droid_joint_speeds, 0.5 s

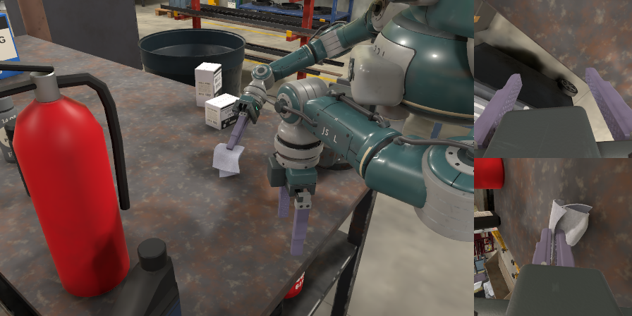R joints 10 64 -32 81 128 -44 2, 369 -258 947, 47 67 -57, -33 -47 -82, 4. L joints 72 39 -78 110 77 -94 69, 317 135 1011, 0 0 -100, 0 -100 0, 80. Torso joints 667. Camera 467 591 1440, -11 -84 -53, -99 13 1

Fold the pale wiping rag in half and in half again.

[-0.24, -0.03, 0.21, -0.35, 0.23, -0.27, -0.45, 0.92, 0.00, 0.00, 0.00, 0.00, 0.00, 0.00, 0.00, 0.00, 0.000]
